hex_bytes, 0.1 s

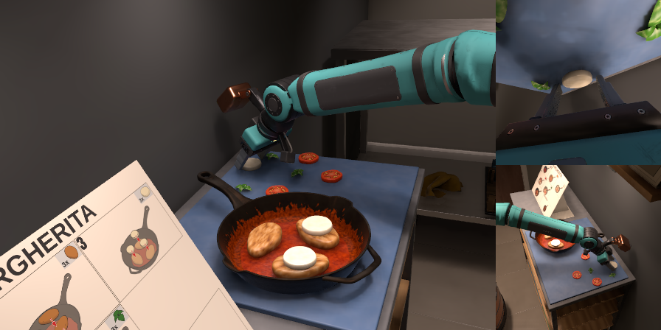R -34 485 1020, -41 79 46, -75 0 -66, 63. Camera 518, -4 44 90, 100 8 0

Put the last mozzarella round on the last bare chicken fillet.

8008008008008008006D3
